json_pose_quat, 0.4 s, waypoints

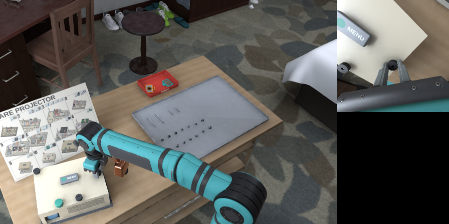R 572 21 114, 0 0 -100, 30 -96 0, 25. Camera -11 498 1216, 35 -60 -72, -83 -55 6
{"arm": {"position": [0.572, 0.021, 0.114], "rotation": [0.001, -0.989, -0.149, 0.002], "gripper": 0.025}}

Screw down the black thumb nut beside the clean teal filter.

{"arm": {"position": [0.573, 0.022, 0.114], "rotation": [0.002, -0.943, -0.334, -0.002], "gripper": 0.040}}
